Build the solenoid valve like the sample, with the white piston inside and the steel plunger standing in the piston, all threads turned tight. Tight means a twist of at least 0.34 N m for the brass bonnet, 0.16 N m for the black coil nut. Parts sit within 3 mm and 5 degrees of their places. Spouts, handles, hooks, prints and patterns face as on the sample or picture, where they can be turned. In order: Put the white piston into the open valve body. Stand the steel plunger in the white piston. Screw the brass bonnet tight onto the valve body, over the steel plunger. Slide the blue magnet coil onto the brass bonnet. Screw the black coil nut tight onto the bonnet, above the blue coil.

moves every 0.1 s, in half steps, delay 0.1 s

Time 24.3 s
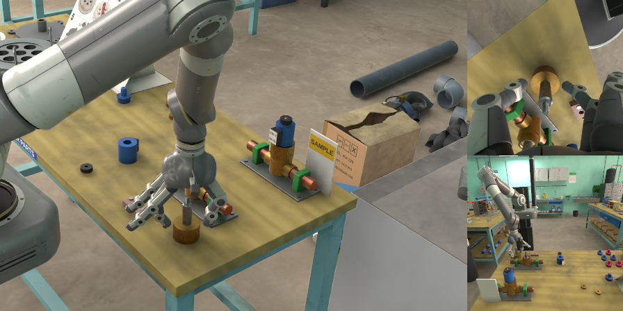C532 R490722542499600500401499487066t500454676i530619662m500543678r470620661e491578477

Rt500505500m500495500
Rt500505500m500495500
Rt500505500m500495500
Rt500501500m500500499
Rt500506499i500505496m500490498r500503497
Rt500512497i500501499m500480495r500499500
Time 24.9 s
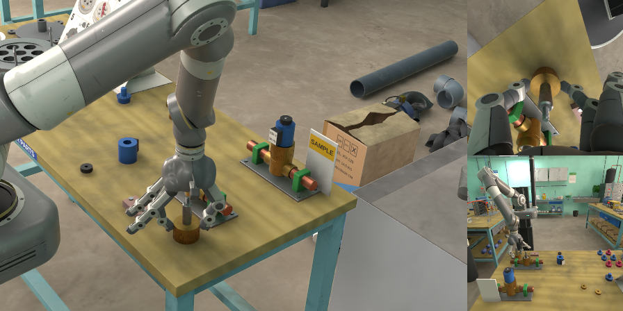C532 R490723542500600500401500487055t500460676i530619662m500538678r470620661e492579478

Rt500518496i500496503m500471492r500496503
R500498500i500492506r500494504
R500490500t500518496i500493505m500472492r500495503
R500476500i500496502r500497502
R500454500t500518495i500499500
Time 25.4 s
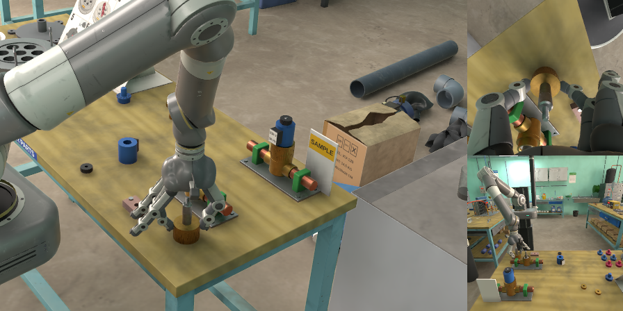C532 R490723541500600500401500487051t500461676i530609669m500536678r470609670e491578478

R500432503500498500500r500502498
R500400516499492498500
R498384532500486500500e467454475
R498390558500474500500
R497404579500464500500
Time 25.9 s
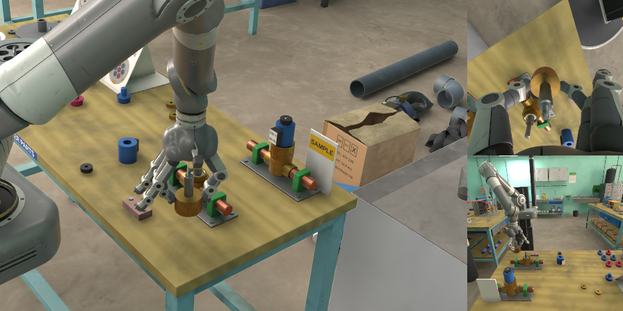C532 R490703545500600500402500482051t500462676i530603674m500536678r470603674e485568472

R498424602500454500500
R495444615500450500500
R497464608500450500500
R499478594500454500500
R498496564500466500500
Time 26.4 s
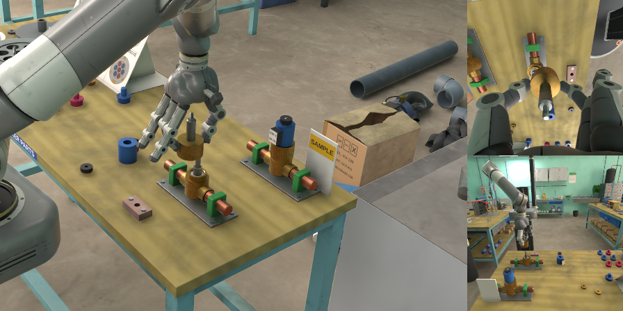C532 R490686572500600500418500443051t500462676i530603674m500536678r470602674e484571484

R498508535502480499500
R499506511502490499500
R500498500
hold
hold
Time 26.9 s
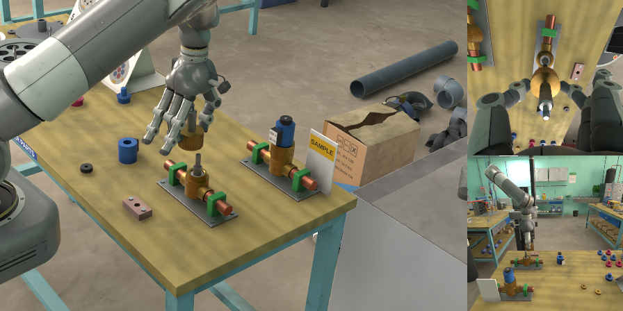C532 R489688581499600499430499428051t500462676i530603674m500536678r470602674e485576492

hold
R511502488502500499500
R522512480
R524524475
R519532482e519522492
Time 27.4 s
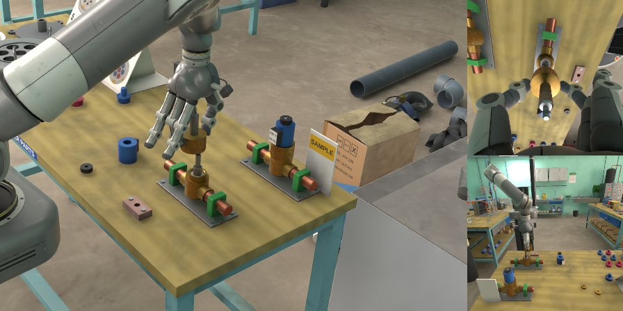C532 R491690579500600500430500428051t500462676i530603674m500536678r470602674e486576491

R510536490e517526499
R502532496e511520507
R499526498e506514511
R499520498
R500518500
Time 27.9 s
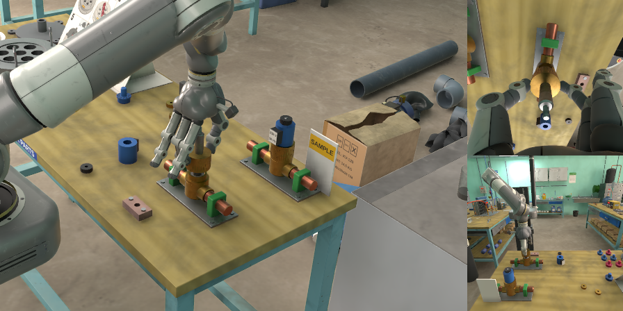C532 R494700577500600500430500429051t500462676i530603674m500536678r470602674e489582491

R499516498
R499512498
R500506500
R500500500
hold
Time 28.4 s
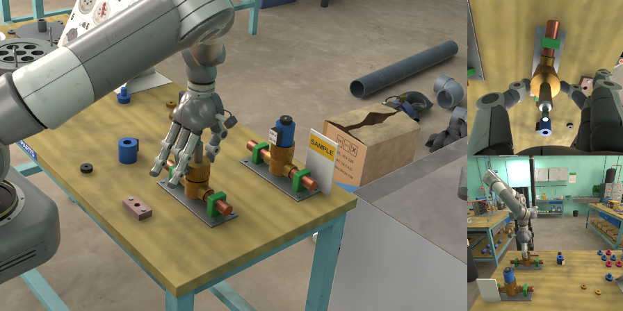C532 R494706577500600500430500428051t500462676i530603674m500536678r470602674e490585493

hold
hold
hold
R502498499500524500500
R500498500500552500500
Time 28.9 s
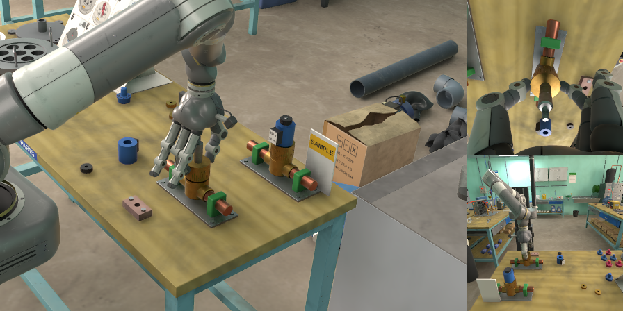C532 R494706577500600500428500430051t500462676i530603674m500536678r470602674e490585493

R499498498500580500500e461462529
R499498498500600500500e429436552
R499498498500608497500e432446550
R499498498500608497500
R500496497500606500500
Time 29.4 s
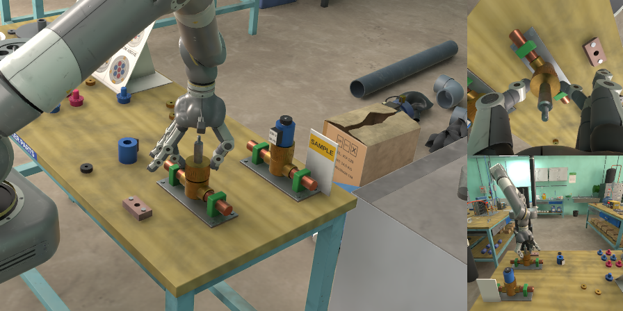C532 R494706577500600500400500509051t500461676i530603674m500536678r470602674e479575501

R499498498500606500500
R499498498500606500500
R499496498500604500500
R499498498500606500500
R499498498499610498500
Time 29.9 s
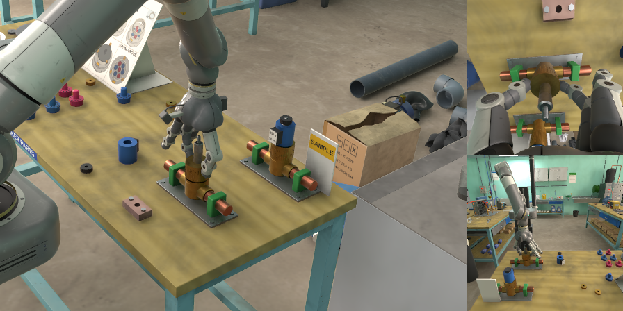C532 R494706577500600500455500589051t500462676i530603674m500536678r470602674e472571506

R497498500499610498500
R497498500500610500500
R497498500500612500500
R498498501500610500500
R498498501500610500500
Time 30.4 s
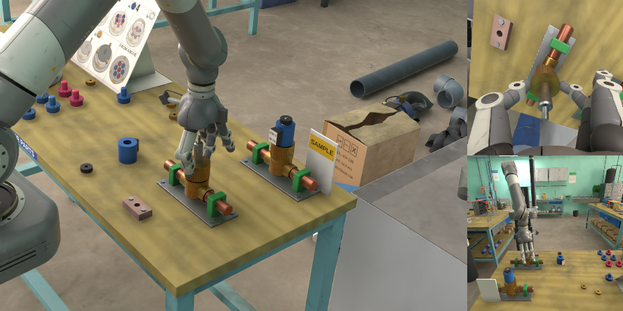C532 R494706577500600500556500583051t500462676i530603674m500536678r470602674e463568512

R498498501500612500500
R498498501500612500500
R498498501500610500500
R498498501500610500500
R498498501500610500500
